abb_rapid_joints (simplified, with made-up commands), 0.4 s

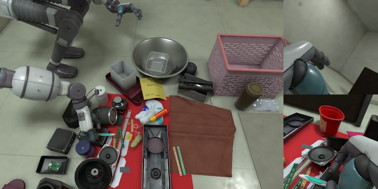R joints 4 45 -7 104 -22 -61 144, 381 -578 88, 35 -5 -93, 3 -100 6, 9, tips 24 37 133, 26 79 135, 8 54 93. L joints 19 36 -22 114 -18 28 100, 488 55 348, 13 -98 -16, -91 -5 -40, 119, tips 21 13 152, 30 -130 154, 6 -130 154. Torso joints 49. Camera 631 -953 992, -3 57 -82, 100 6 0
T_ROB_R: MoveAbsJ [4.2,44.7,-7.5,104.0,-21.8,-60.9,144.1], v10, fine, tool0;
T_ROB_R: g_MoveTo 9.0;
T_ROB_R: Set_thumb [23.8,37.3,133.2];
T_ROB_R: Set_index [26.1,79.1,134.9];
T_ROB_R: Set_middle [8.4,54.4,93.0];
T_ROB_L: MoveAbsJ [19.2,36.0,-22.0,113.8,-17.7,28.3,99.6], v10, fine, tool0;
T_ROB_L: g_MoveTo 119.0;
T_ROB_L: Set_thumb [21.4,13.5,151.9];
T_ROB_L: Set_index [29.9,-129.6,153.6];
T_ROB_L: Set_middle [5.8,-130.1,154.5];
Set_torso [49.3];

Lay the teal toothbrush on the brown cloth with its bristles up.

T_ROB_R: MoveAbsJ [6.2,42.9,-8.5,100.6,-23.2,-59.0,144.1], v60, fine, tool0;
T_ROB_R: g_MoveTo 9.4;
T_ROB_R: Set_thumb [23.7,37.4,133.2];
T_ROB_R: Set_index [25.9,79.1,134.8];
T_ROB_R: Set_middle [8.4,54.3,93.3];
